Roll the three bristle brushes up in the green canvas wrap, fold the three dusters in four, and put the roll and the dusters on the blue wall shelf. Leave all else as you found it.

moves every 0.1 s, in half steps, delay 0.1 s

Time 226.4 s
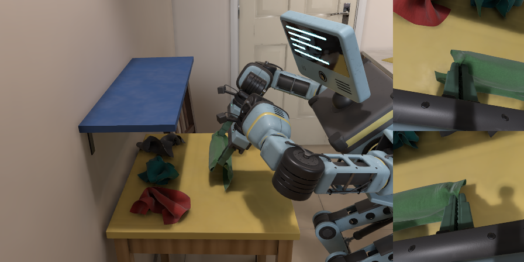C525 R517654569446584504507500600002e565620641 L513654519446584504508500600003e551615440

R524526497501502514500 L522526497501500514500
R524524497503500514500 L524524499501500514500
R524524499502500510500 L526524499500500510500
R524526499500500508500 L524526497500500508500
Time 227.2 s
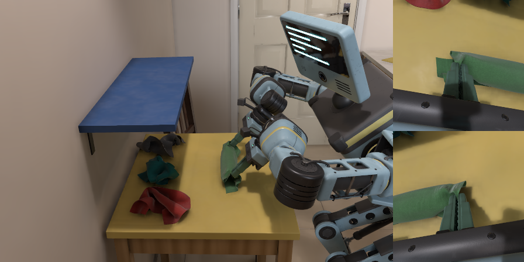C525 R526664568434575505507500600002e566625643 L523664518434575505508500600003e550619438

R516512497 L516512499
R510508498 L510508500
hold
hold
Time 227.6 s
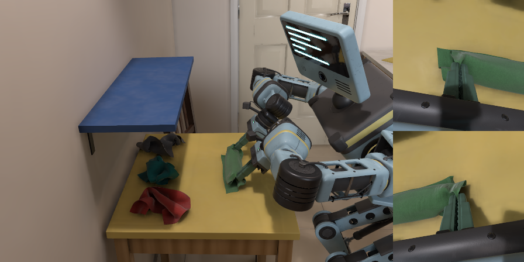C525 R530667568433574505507500600002e565627642 L526667518433574505508500600003e550620439

R500500500
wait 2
R500498500500500496500 L500498500500500496500
R500498500500500490500 L500498500500500490500
R498496500499500484500 L498496500499500484500
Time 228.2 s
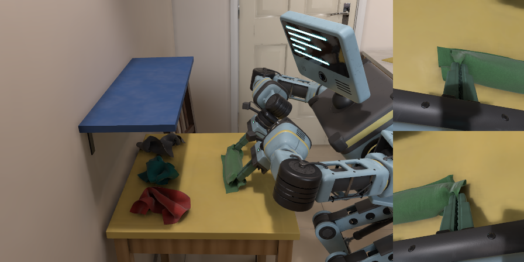C525 R530667568435576505507500600002e565627642 L526666518435576505508500600003e550620439

R498496500499500480500 L496496500497500480500e502492498
R496494500499500476500 L496496500497500476500
R496494500497500474500e502486500 L496494500499500474500
R496494500497500472500 L496494500499500472500
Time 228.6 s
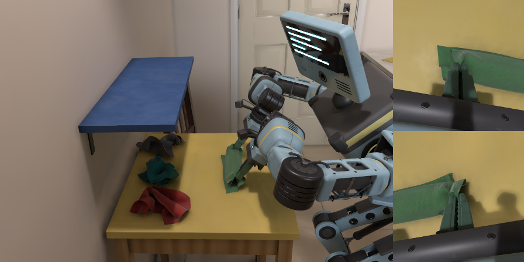C525 R529666568448585504507500600002e565625642 L526666518448585504508500600003e550619438

R496496502499500472500 L496496500499500472500
R496498500499500472500 L496498500497500472500
R496496500499500472500 L496496500497500472500
R496496500497500472500 L496496500497498472500
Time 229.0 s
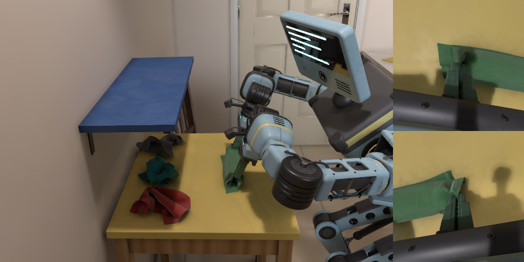C525 R528665568467594503508500600002e565624641 L525665518467594503508500600003e550619439

R496496500497500472500 L496496498497498472500e496494510
R496496502499500472500 L496496500499500472500
R496496500499498472500 L496496500499500472500
R496496500499500472500 L494496500497500472500
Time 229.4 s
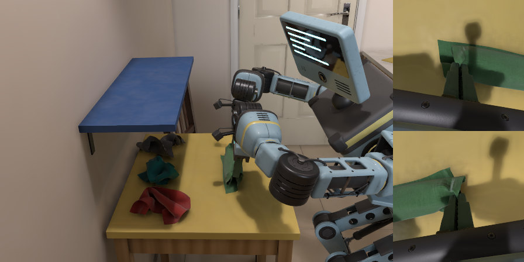C525 R528664568487599501508500600002e563624638 L524664518487599501508500600003e549619442

R496498500499500472500 L494498500497500474500
R494500500499500472500e491488478 L496498500497500474500
R494500500497500474500e495478482 L496500498499500472500
R496498500497500474500e493478478 L494500500499500472500
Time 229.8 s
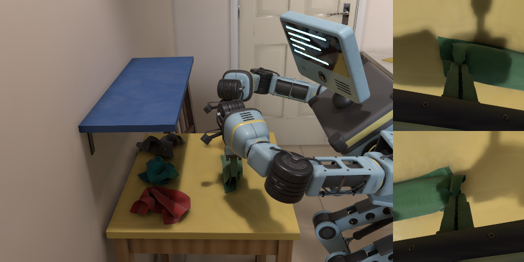C525 R526663568510599499507500600002e561623633 L523663518510599499508500600003e546621448

R496500500499500472500e493482476 L494500500497500472500e493500526
R494500500499500472500e491482472 L494500500497500472500e495488530
R494498500497500474500e491484470 L494498500497498474500e495484530
R494498500499500476500e493484472 L496498500497498476500e497488528
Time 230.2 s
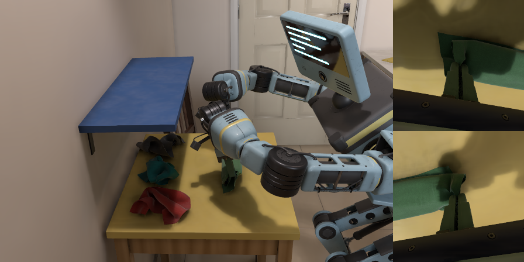C525 R525663568528596498508500600002e559620629 L521663518528596498508500600003e545620452

R496500500499500480500e493488474 L496498500499500480500
R496498500499500486500 L496498500499500486500e497494520
R498500500500500490500 L498500500500500490500
hold
